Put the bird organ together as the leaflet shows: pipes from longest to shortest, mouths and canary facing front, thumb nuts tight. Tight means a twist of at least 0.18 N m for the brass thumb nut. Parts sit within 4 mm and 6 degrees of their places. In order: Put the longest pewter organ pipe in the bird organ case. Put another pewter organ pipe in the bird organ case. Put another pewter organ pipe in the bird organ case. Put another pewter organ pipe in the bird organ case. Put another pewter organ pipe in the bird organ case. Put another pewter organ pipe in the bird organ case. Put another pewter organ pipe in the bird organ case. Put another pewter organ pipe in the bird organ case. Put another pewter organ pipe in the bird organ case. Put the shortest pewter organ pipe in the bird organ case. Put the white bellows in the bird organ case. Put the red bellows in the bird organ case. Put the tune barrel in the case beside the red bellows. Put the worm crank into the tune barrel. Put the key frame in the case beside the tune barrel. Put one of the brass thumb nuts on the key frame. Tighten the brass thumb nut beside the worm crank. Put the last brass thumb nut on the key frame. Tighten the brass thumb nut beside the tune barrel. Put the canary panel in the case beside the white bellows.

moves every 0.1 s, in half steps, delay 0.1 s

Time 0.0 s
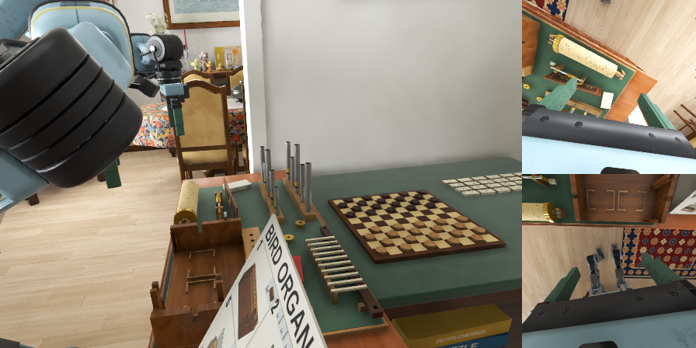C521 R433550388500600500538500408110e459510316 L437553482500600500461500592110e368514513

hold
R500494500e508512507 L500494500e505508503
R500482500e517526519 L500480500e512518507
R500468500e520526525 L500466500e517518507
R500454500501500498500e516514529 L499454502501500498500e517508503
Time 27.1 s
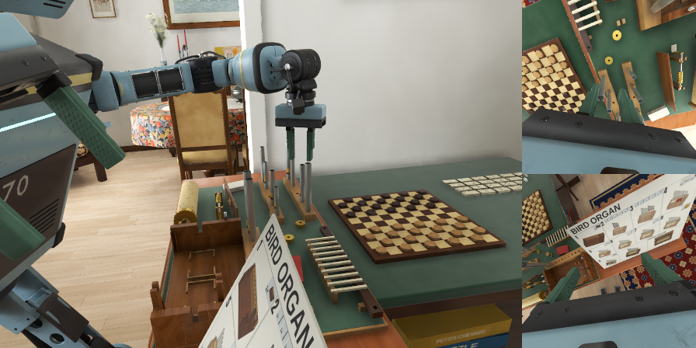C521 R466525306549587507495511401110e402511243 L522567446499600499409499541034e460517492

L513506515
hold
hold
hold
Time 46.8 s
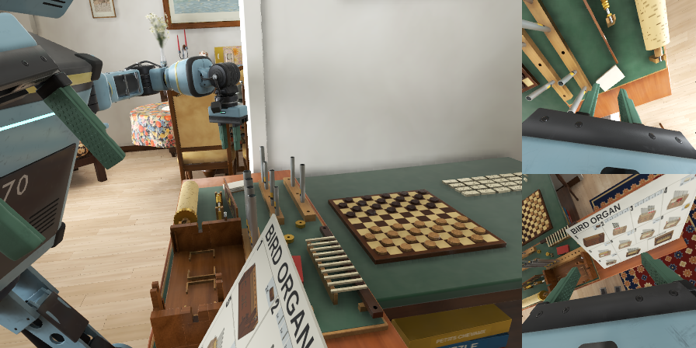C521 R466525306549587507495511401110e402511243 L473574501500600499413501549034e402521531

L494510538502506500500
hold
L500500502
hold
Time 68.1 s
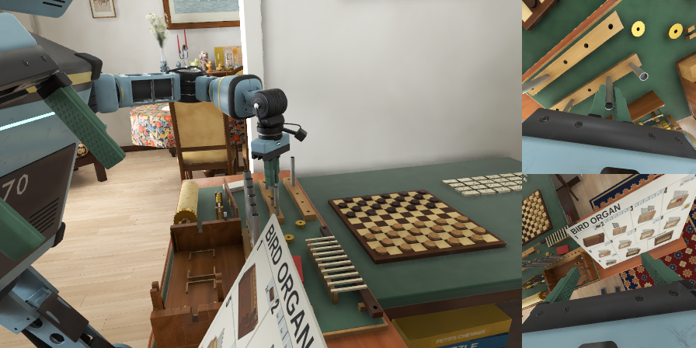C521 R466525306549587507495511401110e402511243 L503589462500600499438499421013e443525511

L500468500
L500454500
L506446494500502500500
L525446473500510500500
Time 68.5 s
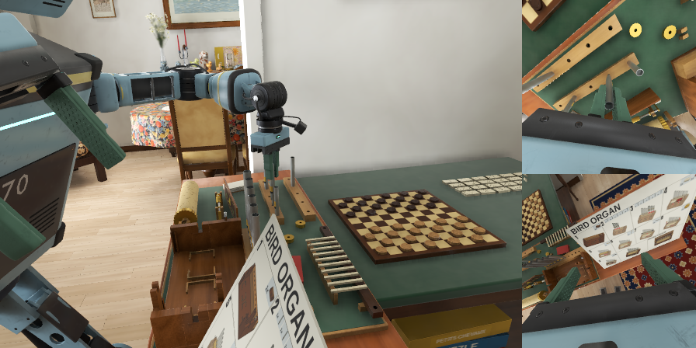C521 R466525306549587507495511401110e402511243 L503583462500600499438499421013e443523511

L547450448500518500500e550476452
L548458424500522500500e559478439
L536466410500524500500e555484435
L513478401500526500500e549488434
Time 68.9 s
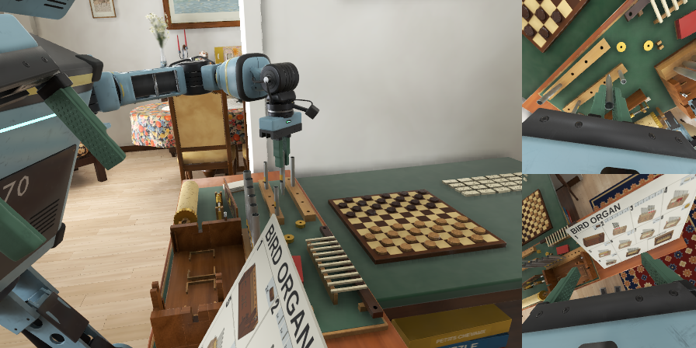C521 R466525306549587507495511401110e403512243 L511572452499600499429499429013e452519503

L495490396500526500500e539492442
L487496395500524498500
L485496393500524500500
L487492393500524500500
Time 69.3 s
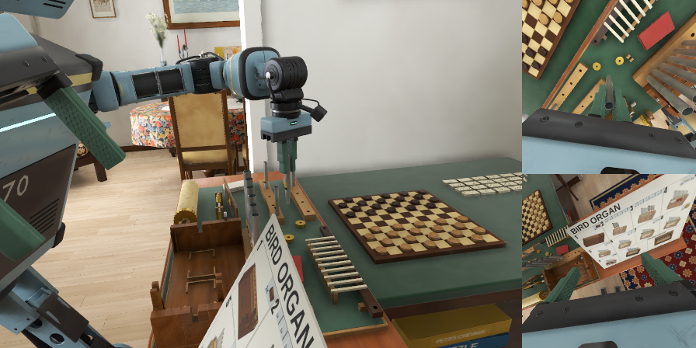C521 R466525306549587507495511401110e402511243 L511569429499600500417499444013e461517489

L487496393500524500500
L485496393500524500500
L485496395498524500500
L483496395498524500500
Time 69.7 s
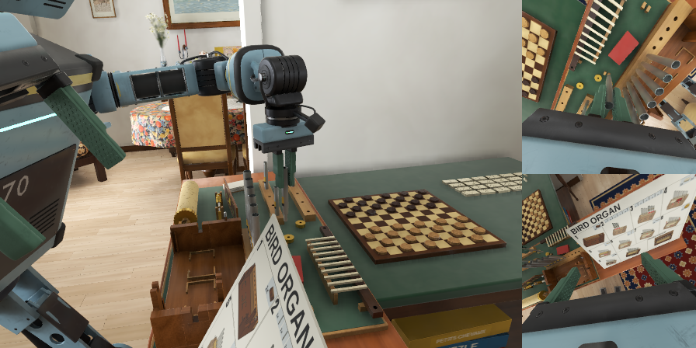C521 R466525306549587507495511401110e402511243 L508568406499600500408499460013e468517472

L479498395500524500500
L473504397500524500500e510494414
L469510406500524500500
L465522444498516498500
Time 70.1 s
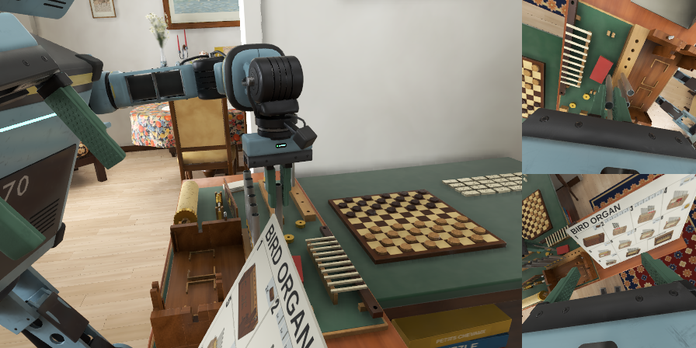C521 R466525306549587507495511401110e402511243 L503568383499600500403499478013e472516454

L465536484498508500500
L470536509
L477528513500500500500
L488514507
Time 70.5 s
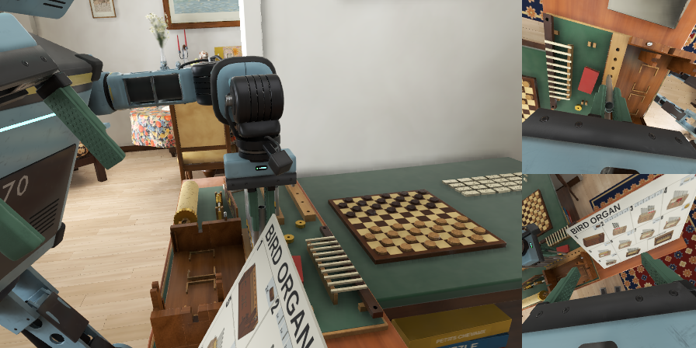C521 R466525307549587507495511401110e402511243 L495574376499600500401499486013e472519450

L496506502
hold
hold
hold
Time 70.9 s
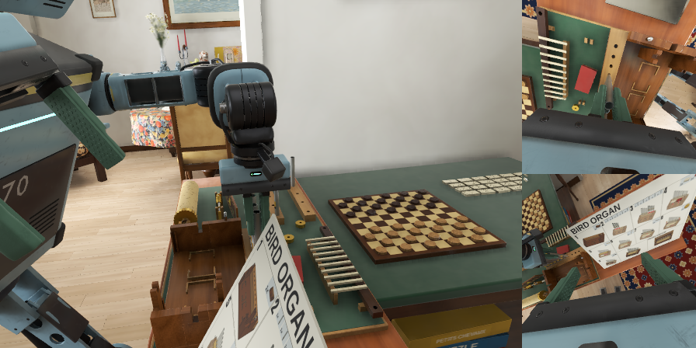C521 R466525306549587507495511401110e402511243 L494576377499600500401499486013e472520452

L500504500
L500508500
L500512500
L500512500
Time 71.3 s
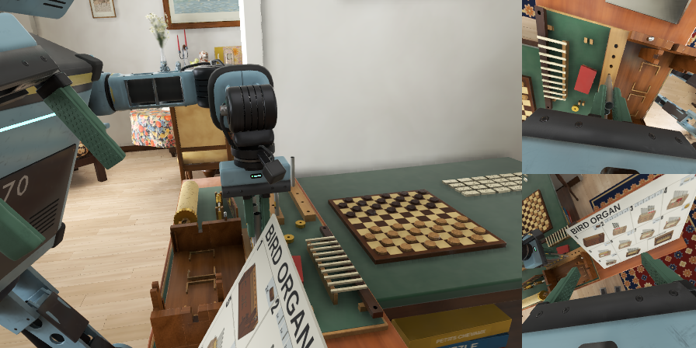C521 R466525306549587507495511401110e402511243 L494577377499600500401499486013e472520452

L500512500
L500510500
L500510500
L500510500
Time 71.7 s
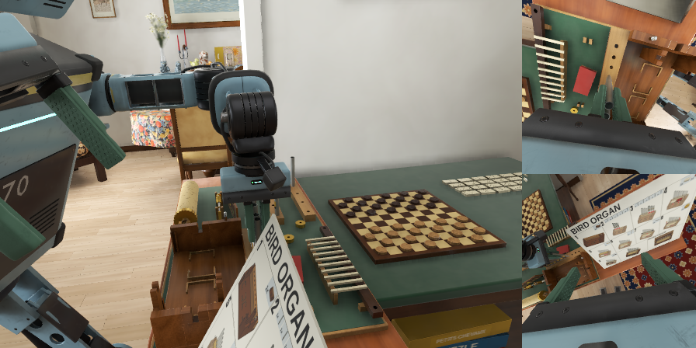C521 R466525306549587507495511401110e402511243 L494580377499600500401499486013e472522452

L500512500
L500512500
L500510500
hold
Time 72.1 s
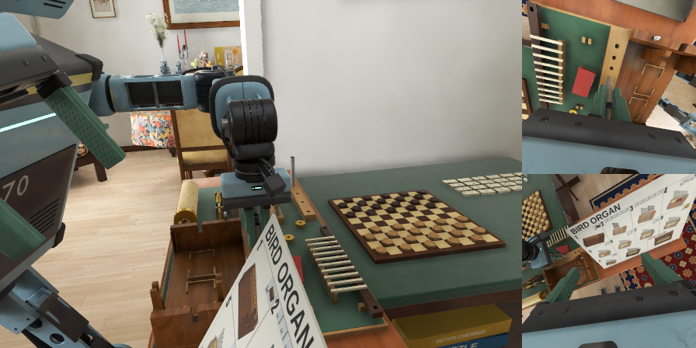C521 R466525306549587507495511401110e402511243 L494582377499600500401499486013e472523452

hold
L500500500500500500513
hold
hold
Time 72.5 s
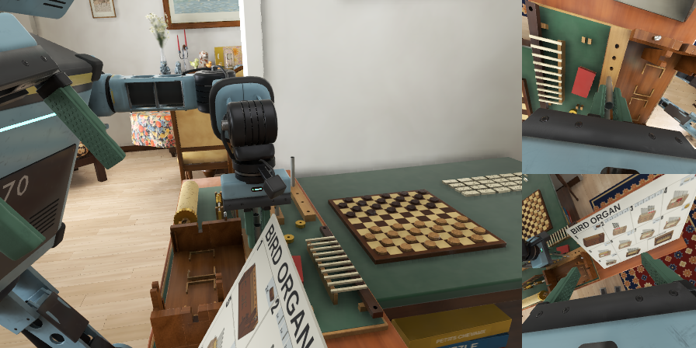C521 R466525306549587507495511401110e402511243 L494583377499600500401499486021e472523452

hold
hold
L500484500
L500464502
L502444502
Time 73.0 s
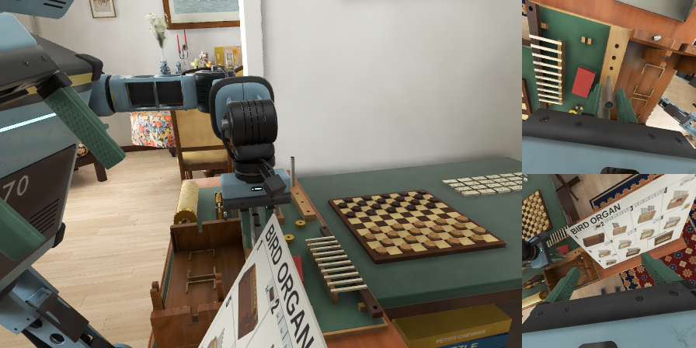C521 R466525306549587507495511401110e402511243 L494582377499600500401499486026e472523452

L504432508500502500508
L516434535500508500500
L531446568500516500500
L536464590500522500500
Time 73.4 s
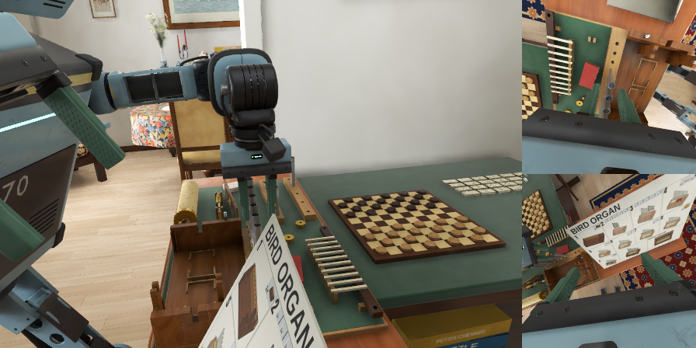C521 R466525306549587507495511401110e402511243 L495570379499600500401499487033e472516455

L533476598500526500500
L527492603502526500500
L523504605502524500500
L519512605500522500500e472504579
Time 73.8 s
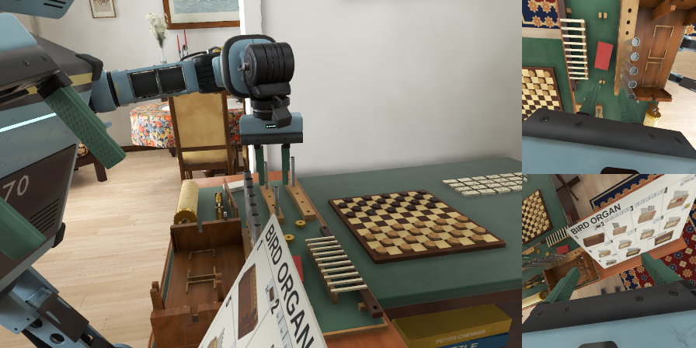C521 R466525306549587507495511401110e402511243 L503562401500600500400500507034e468514471

L517512605500524500500
L517512605500524500500
L517514605500524502500
L517512605500524500500
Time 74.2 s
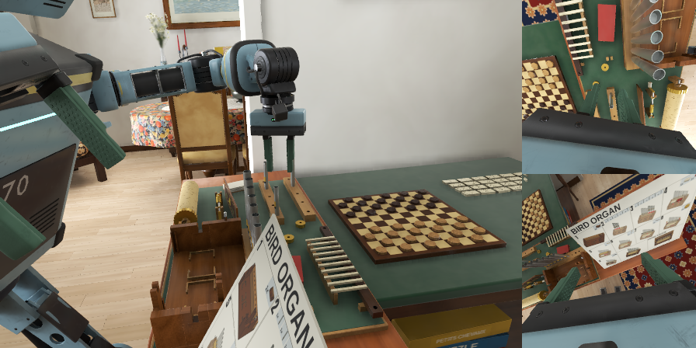C521 R466525306549587507495511401110e402511243 L507565424500600499403500524034e462516488

L517512605502524500500
L517514605502524500500
L517514605500522500500
L517512607500522500500
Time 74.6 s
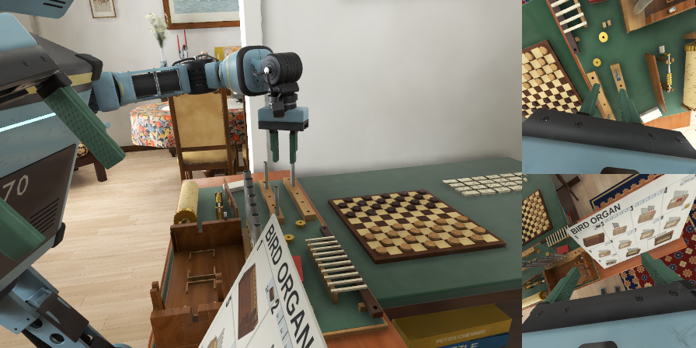C521 R466525306549587507495511401110e402511243 L511568448500600499409500542034e454519500

L517512607500524500500e468500535
L517514605500524500500
L517516603502524500500
L519524601502524500500
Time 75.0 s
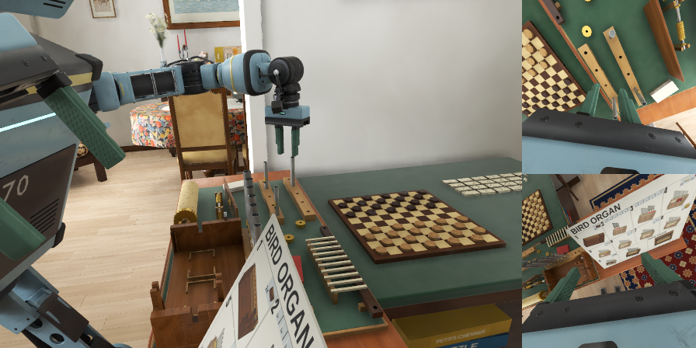C521 R466525306549587507495511401110e402511243 L515571471499600498418500557034e447520508

L519530599500524500500
L516528579500520500500
L511522553500514498500
L505514524
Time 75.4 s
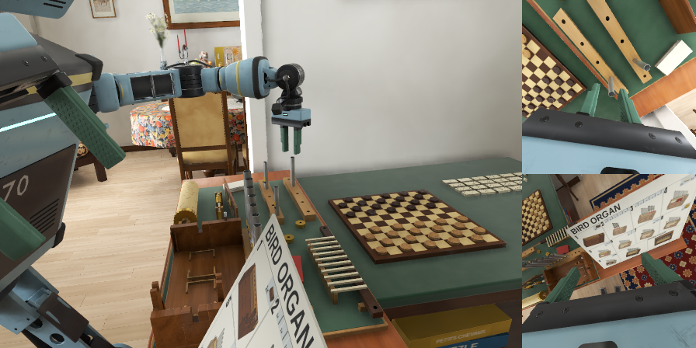C521 R466525307549587507495511401110e402511243 L519576492499600498429500570034e444522511

L502504508
L500500500502500500500
hold
hold
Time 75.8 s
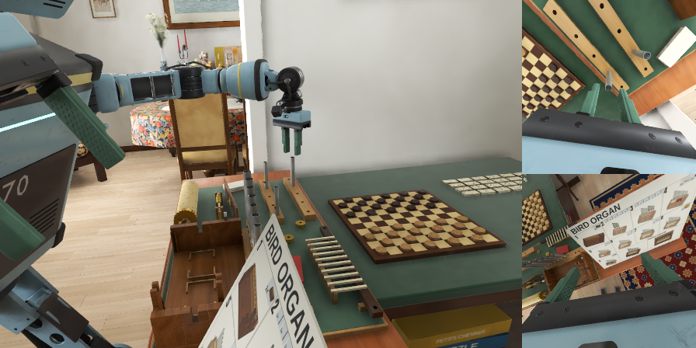C521 R466525306549587507495511401110e402511243 L520578495500600499431501572034e444523511

L500510500
L502526498
L502540498
L500546498
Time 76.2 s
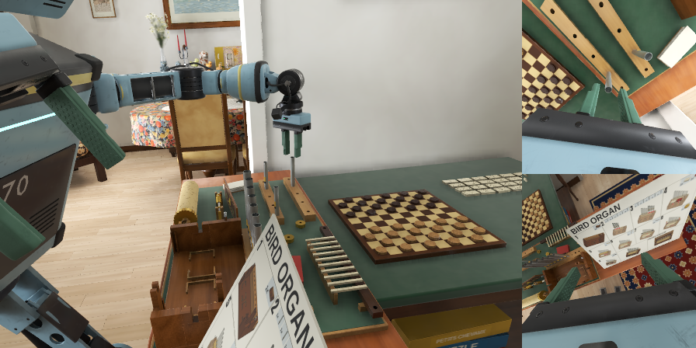C521 R466525306549587507495511401110e402511243 L520580495500600499431500572034e444524511

L500544498
L500536498
L500522500
hold
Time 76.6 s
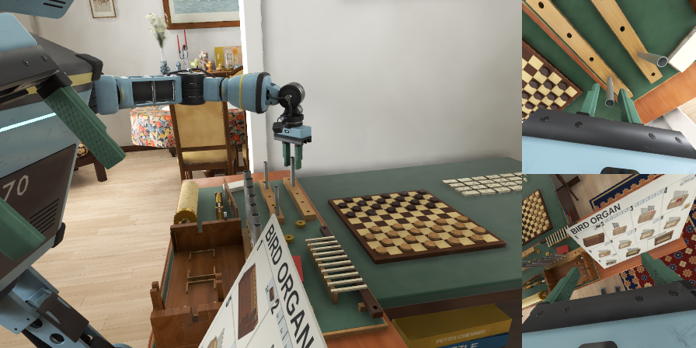C521 R466525306549587507495511401110e402511243 L520590494500600499431500572034e444527510

L500500500
L500498500498500500466
hold
hold
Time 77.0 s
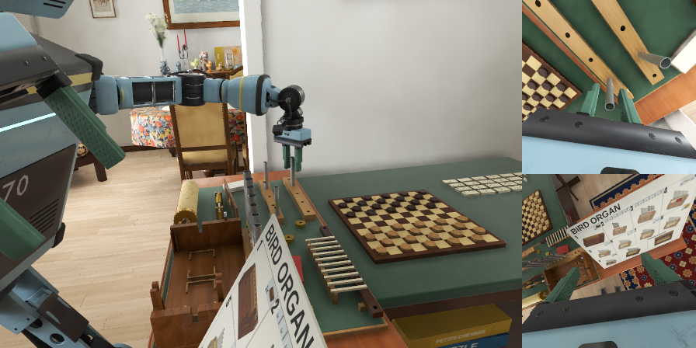C521 R466525306549587507495511401110e402511243 L520591494500600499431501572034e444528510

hold
hold
hold
hold
L500488500
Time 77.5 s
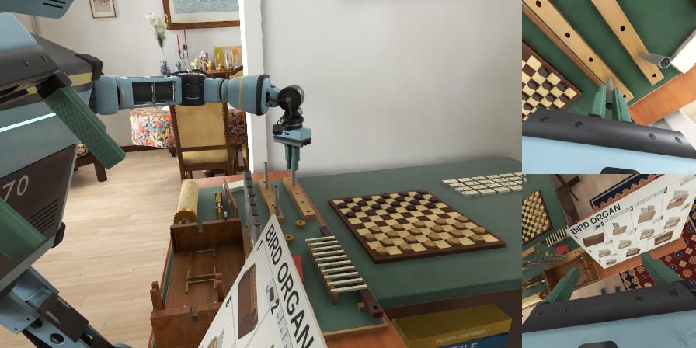C521 R466525306549587507495511401110e402511243 L520591494500600498431501572012e444528510

L500472500
L500456498e500476502
L500448496
L499450470500494500500
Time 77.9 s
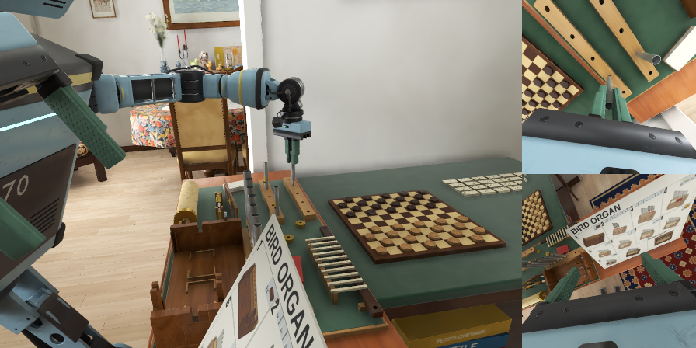C521 R466525306549587507495511401110e402511243 L520584494500600498431501572012e444525511

L497456436500486500500
L494468410502480500500
L491482397500478500500
L487492393500478500500
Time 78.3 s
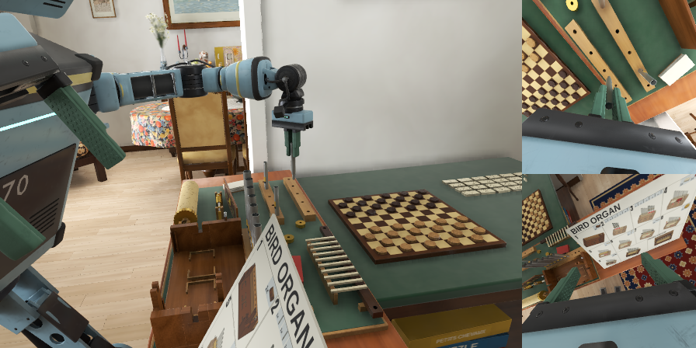C521 R466525306549587507495511401110e402511243 L519576482500600499424501565012e446522509

L487492393500478500500
L487492393498478500500e528492469
L487492393498478500500
L487492393500476500500
